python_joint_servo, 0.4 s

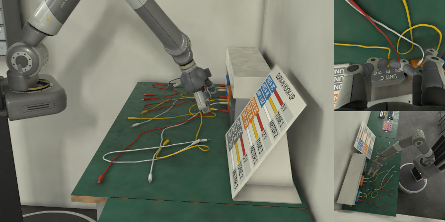R joints 27 31 5 109 1 17 -87, 658 -225 52, 43 -10 -90, 54 82 16, 1, tips 0 -15 160, 30 103 174, 0 10 161, -30 95 176. Torso joints 677. Base. Camera -121 -1391 560, 43 83 -35, 89 -46 0
arm.servo_j([0.463, 0.543, 0.090, 1.897, 0.024, 0.296, -1.514])
arm.gripper.move(0.001)
arm.move_thumb(0.000, -0.015, 0.160)
arm.move_index(0.030, 0.103, 0.174)
arm.move_middle(0.000, 0.010, 0.161)
arm.move_ring(-0.030, 0.095, 0.176)
torso.move(0.677)
base.move(0.000, 0.000, 0.000)

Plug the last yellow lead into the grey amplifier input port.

arm.servo_j([0.492, 0.636, 0.110, 1.797, 0.021, 0.303, -1.533])
arm.gripper.move(0.000)
arm.move_thumb(0.000, 0.001, 0.148)
arm.move_index(0.030, 0.108, 0.170)
arm.move_middle(0.000, -0.014, 0.144)
arm.move_ring(-0.030, 0.094, 0.177)
